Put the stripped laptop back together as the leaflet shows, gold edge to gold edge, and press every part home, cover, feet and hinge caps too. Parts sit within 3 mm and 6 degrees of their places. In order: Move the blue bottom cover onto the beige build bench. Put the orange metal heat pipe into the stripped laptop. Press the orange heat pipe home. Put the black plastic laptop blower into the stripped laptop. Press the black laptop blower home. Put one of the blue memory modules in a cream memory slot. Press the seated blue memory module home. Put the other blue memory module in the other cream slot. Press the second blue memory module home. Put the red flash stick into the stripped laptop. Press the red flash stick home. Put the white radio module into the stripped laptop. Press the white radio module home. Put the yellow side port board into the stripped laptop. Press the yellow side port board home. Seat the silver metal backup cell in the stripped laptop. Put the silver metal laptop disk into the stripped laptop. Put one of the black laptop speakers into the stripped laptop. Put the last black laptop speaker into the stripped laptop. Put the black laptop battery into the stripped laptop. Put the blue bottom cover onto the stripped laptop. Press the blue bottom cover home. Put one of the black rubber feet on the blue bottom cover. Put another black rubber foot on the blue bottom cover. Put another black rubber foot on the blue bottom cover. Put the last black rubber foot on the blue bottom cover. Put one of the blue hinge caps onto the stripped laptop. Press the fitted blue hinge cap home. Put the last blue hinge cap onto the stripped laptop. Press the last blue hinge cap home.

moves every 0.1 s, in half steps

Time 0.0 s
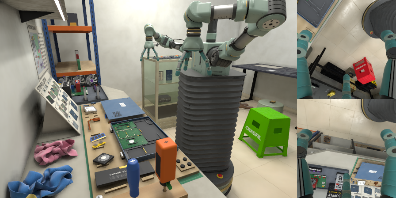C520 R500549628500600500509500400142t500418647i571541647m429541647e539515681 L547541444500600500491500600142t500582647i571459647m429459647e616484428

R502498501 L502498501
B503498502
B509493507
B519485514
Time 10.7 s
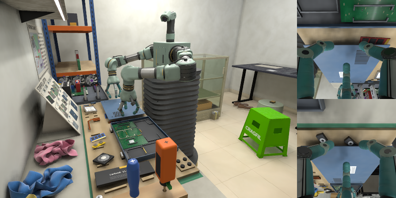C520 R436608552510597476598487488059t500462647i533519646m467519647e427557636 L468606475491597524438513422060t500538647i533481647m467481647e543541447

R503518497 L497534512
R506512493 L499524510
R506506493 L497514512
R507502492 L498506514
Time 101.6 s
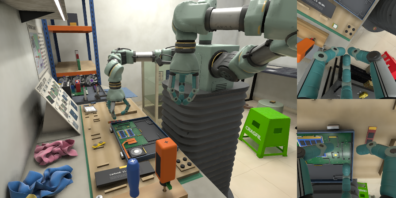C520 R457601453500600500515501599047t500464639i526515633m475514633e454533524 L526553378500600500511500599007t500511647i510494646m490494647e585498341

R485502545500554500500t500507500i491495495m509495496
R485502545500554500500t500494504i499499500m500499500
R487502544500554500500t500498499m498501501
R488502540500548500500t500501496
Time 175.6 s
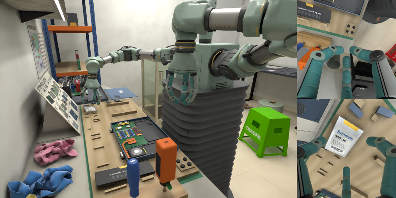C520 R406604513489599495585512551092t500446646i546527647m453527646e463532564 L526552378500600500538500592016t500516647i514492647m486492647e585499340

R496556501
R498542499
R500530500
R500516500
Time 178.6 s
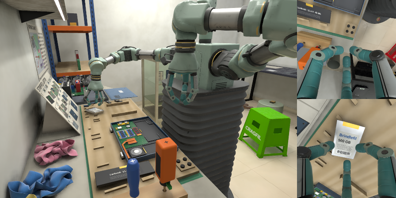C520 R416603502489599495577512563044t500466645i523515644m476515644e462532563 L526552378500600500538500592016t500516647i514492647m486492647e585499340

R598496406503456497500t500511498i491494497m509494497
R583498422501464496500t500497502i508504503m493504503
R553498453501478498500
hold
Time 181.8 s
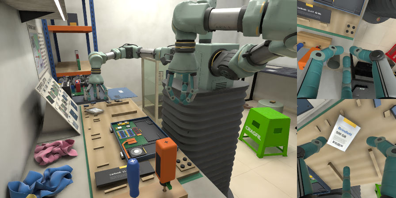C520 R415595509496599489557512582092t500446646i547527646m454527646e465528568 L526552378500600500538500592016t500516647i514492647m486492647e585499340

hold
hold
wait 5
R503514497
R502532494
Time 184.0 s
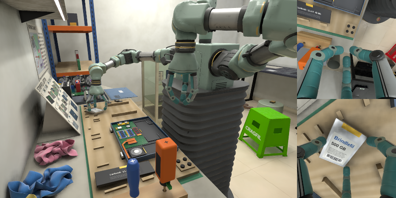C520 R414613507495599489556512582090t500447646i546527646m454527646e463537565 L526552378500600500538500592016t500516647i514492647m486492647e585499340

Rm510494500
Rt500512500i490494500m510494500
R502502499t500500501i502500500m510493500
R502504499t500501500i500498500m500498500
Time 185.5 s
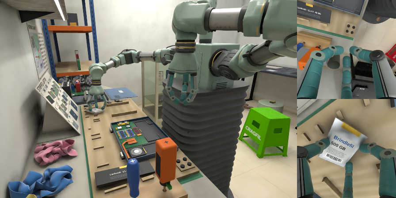C520 R414613507495599488557512582063t500453647i527523645m473524645e463537565 L526552378500600500538500592016t500516647i514492647m486492647e585499340

R502484499
R502484501
hold
hold
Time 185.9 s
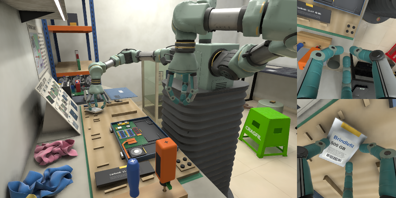C520 R414611507495599489556512582063t500453647i527523645m473523645e463536565 L526552378500600500538500592016t500516647i514492647m486492647e585499340

hold
hold
R502478499
R507460496
R522446481500496500500
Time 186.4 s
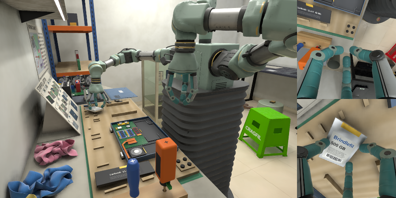C520 R414608507495599489557512582063t500453647i527523645m473523645e463535565 L525552378500600500538500592016t500516647i514492647m486492647e585499340

R540448464500490500500
R562464439502480501500
R577480421502474501500
R589490409504470501500
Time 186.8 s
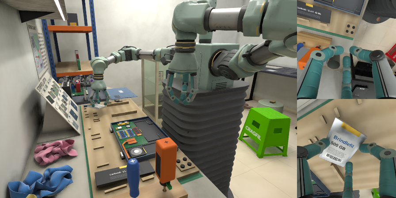C520 R423602498496599489549511587063t500453647i527523645m473523645e462532563 L526552378500600500538500592016t500516647i514492647m486492647e585499340

R594494407502468501500
R595494405502468501500
R597496405502468501500
R597496405502468501500
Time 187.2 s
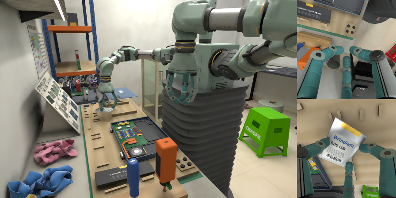C520 R436602484497599490534510594063t500453647i527523645m473523645e459531555 L526552378500600500538500592016t500516647i514492647m486492647e585499340

R597496405502468499500
R595494405502468499500
R595494405504468499500
R594494407504466501500
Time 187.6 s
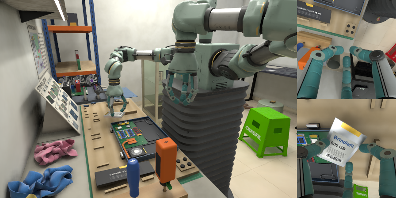C520 R454601465499600492513508599063t500453647i527523645m473523645e455531539 L526552378500600500538500592016t500516647i514492647m486492647e585499340

R596496407502466501500
R596496407502468501500
R596496407500468500500
R594496407502468501500
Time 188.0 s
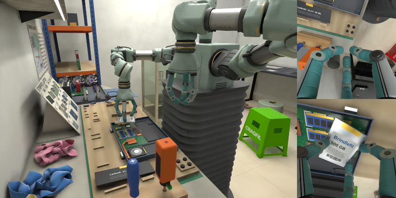C520 R469601451500600494496506600063t500453647i527523645m473523645e454530520 L526552378500600500538500592016t500516647i514492647m486492647e585499340

R594494407502468501500
R592494408502468499500
R588494413502470499500
R578496425502474501500
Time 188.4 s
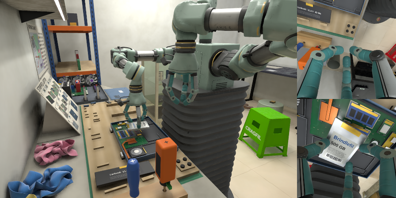C520 R484601434501600496477505597063t500453647i527523645m473523645e458530498 L526552378500600500538500592016t500516647i514492647m486492647e585499340

R569496437500478500500
R552496451500482500500
R540496464500486500500
R523496480
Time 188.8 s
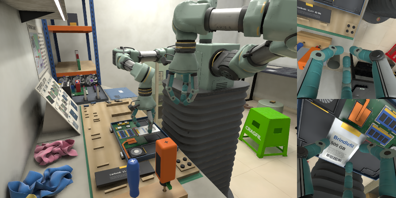C520 R496600422502600497463503593063t500453647i527523645m473523645e463529486 L526552378500600500538500592016t500516647i514492647m486492647e584499340

hold
hold
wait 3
R501498504
hold
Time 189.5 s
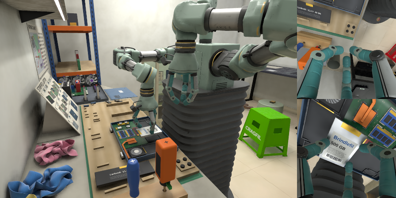C520 R497600421501600497462503592063t500453647i527523645m473523645e464529484 L526552378500600500538500592016t500516647i514492647m486492647e584499340

hold
B500504500
B500515499
B500528498
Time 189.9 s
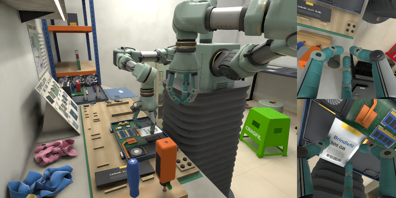C520 R498600419502600496462504592063t500453647i527523645m473523645e465529482 L526552376500600499538500592016t500516647i514492647m486492647e585499338

B500537497
B500538498
B500530499
B500515499
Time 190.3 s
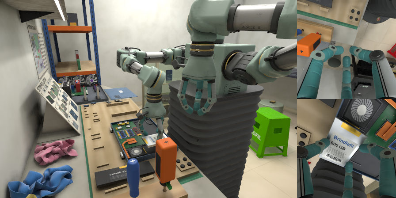C520 R505601403501600498462502593063t500453647i527523645m473523645e471529469 L533553359500600501539499592016t500516647i514492647m486492647e590499325

hold
hold
hold
hold
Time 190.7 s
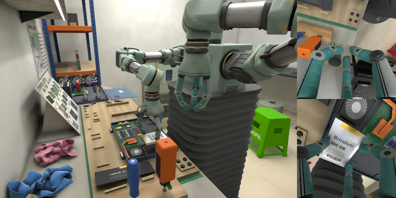C520 R503600407502600496463504593063t500453647i527523645m473523645e470529470 L531552364501600499539500592016t500516647i514492647m486492647e589499324

hold
hold
hold
hold
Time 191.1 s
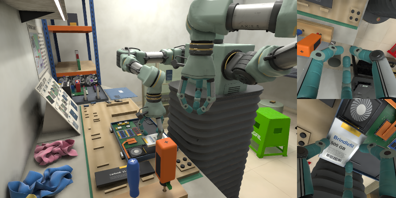C520 R504600405501600497463503593063t500453647i527523645m473523645e471529468 L532553361500600500539500592016t500516647i514492647m486492647e591499324

hold
hold
hold
hold
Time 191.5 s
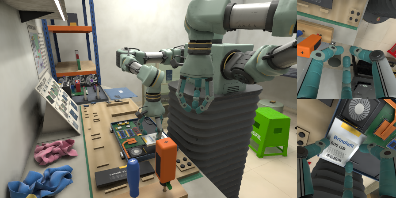C520 R504600406501600497463503593063t500453647i527523645m473523645e471529469 L532552362500600500539500592016t500516647i514492647m486492647e590499324

R506510500
R508524500
R508534500
R506532502500500500500
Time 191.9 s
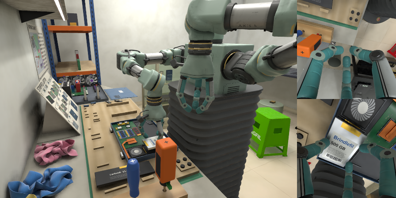C520 R505605405502600497463503593063t500453647i527523645m473523645e471532468 L532552362500600500539500592016t500516647i514492647m486492647e590499324

R504520501
hold
hold
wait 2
R498500506
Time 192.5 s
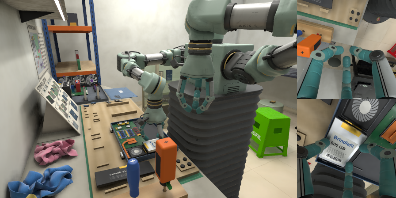C520 R505607405501600497463503593063t500453647i527523645m473523645e472534467 L532552362500600500539500592016t500516647i514492647m486492647e590499324

R498504506
R498508508502500501500
R500508506
R501508504
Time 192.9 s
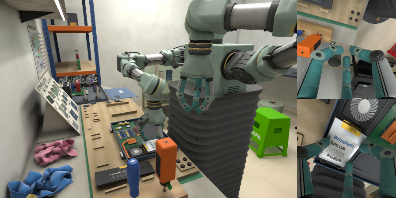C520 R505608406501600498463502593063t500453647i527523645m473523645e472535468 L532552362500600500539500592016t500516647i514492647m486492647e590499324

R501506502
R501506502
R501504502
R501504502
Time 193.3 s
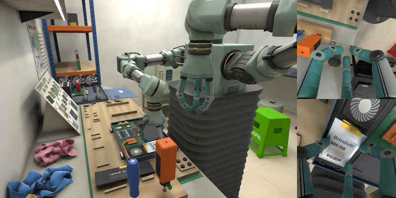C520 R505610406501600498463502593063t500453647i527523645m473523645e472535467 L532552362500600500539500592016t500516647i514492647m486492647e590499324

R501504502
R499504502
R499502502
R501502502
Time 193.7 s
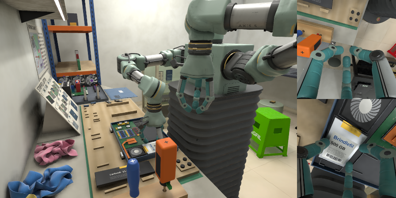C520 R504611406501600498463502593063t500453647i527523645m473523645e472536467 L532552362500600500539500592016t500516647i514492647m486492647e590499324

R501502502
hold
R501496502
hold
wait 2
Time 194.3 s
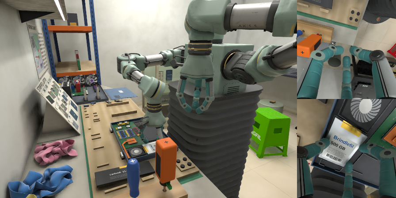C520 R505611406501600498463502593063t500453647i527523645m473523645e472536467 L532552362500600500539500592016t500516647i514492647m486492647e590499324

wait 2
R501498504t500515497i494493498m505493498
Rt500510499i500496500m500496500
Rt500501500i510502502m490502502
Rt500495500i516505502m484505502
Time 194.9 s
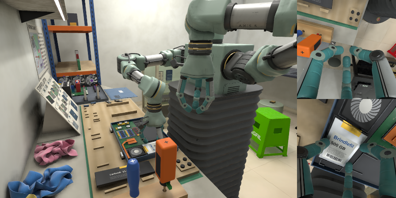C520 R505611406501600498463502593068t500453647i531524646m468524646e472536467 L532552362500600500539500592016t500516647i514492647m486492647e590499324

Rt500494500i517506501m483505501
Rt500494500i512502500m488501500
Rt500495500i506499500m495499500
Ri502498500
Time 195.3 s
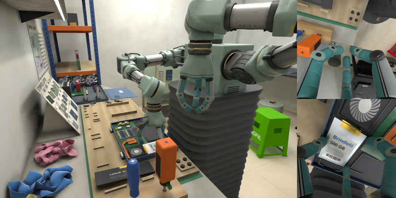C520 R504611406501600498463502593089t500448647i546526647m454526647e472536468 L532552362500600500539500592016t500516647i514492647m486492647e590499324

hold
R502494501
R502490501
R502484501
R501480502
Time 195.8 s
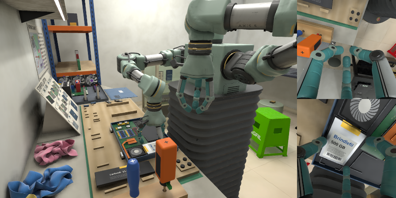C520 R505610406501600498463502593090t500446647i546526647m455526647e472535468 L532552362500600500539500592016t500516647i514492647m486492647e590499324

R501484502t500499500
Rt500502500
hold
hold
hold
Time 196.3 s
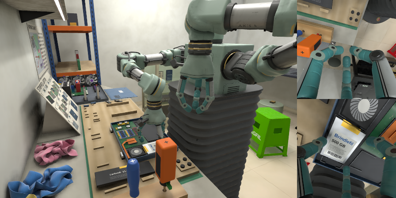C520 R505608406501600498463502593089t500447647i546526647m455526647e472534468 L532552362500600500539500592016t500516647i514492647m486492647e590499324

R497476512t500505500i496498500m504498500
R489458524500502500500t500512500i490495500m510494500
R471454556500510500500t500512500i490494500m510494500
R453468588500520500500t500512500i490494500m510494500
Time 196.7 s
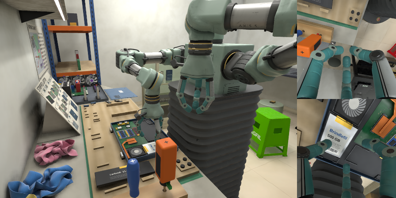C520 R502603411501600498465502594068t500459647i537521647m463521647e470531471 L532552362500600500539500592016t500516647i514492647m486492647e590499324

R440482612500528500500t500512500i489494500m511494500
R433490620501530498500t500512500i489494500m511494500
R433492622501532498500t500512500i489494500m511494500
R433492622502532501500t500512500i489494500m511494500
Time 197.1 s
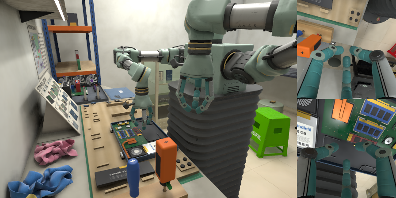C520 R492601429502600498480503598042t500472647i526515647m475515647e463529493 L532552362500600500539500592016t500516647i514492647m486492647e590499324

R435492621502532501500t500505499i494497498m506496498
R435494621502530501500t500515493i480489490m519489490
R435494623502530501500t500504498i495497498m505497498
R435494623502530501500t500511496i487492494m513492494
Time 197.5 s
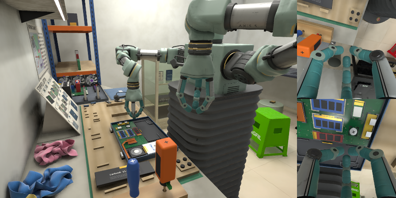C520 R479600452501600498501502600011t500486643i511507642m489506642e462528517 L532552362500600500539500592016t500516647i514492647m486492647e590499324

R435492623502532501500t500494504i507503505m494504505
R435492623501532498500t500502500i497498499m503498499
R433492622500532500500t500493504i508505505m492505505
R433494620502530501500t500496502
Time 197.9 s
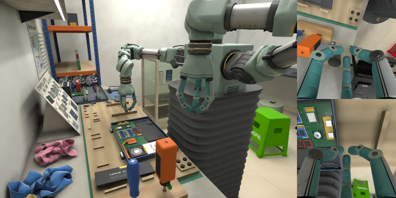C520 R467599473501600498520502598015t500483646i513507645m487507645e467527540 L532552362500600500539500592016t500516647i514492647m486492647e590499324

R433494620502530501500
R435494621502530501500
R433492620502532501500t500499500
R435492621502532501500
